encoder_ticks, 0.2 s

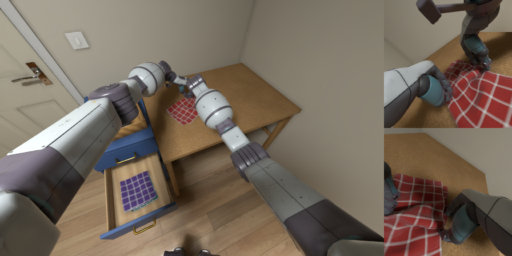R joints 60 0 -35 62 -5 -100 91, 838 -41 824, -4 15 -99, 42 -89 -15, 44, tips 21 25 153, 30 88 154, 6 91 154. L joints 86 11 -78 22 120 -54 -75, 949 80 849, 6 -13 -99, -41 90 -14, 0, tips 21 -53 151, 30 -69 154, 6 -66 153. Torso joints 525. Base. Head 3 52. Camera 156 5 1493, 62 4 -78, 6 -100 0
2736,2050,1654,2759,1993,907,3082,44,21,25,153,30,88,154,6,91,154,3026,2174,1159,2302,3418,1429,1191,0,21,-53,151,30,-69,154,6,-66,153,525,0,0,2048,2087,2636

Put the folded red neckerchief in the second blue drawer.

2737,2054,1658,2754,1996,912,3078,48,21,25,153,30,96,155,6,91,154,3027,2171,1159,2296,3418,1428,1189,0,24,-72,144,29,-54,148,7,-61,150,525,0,0,2048,2087,2635
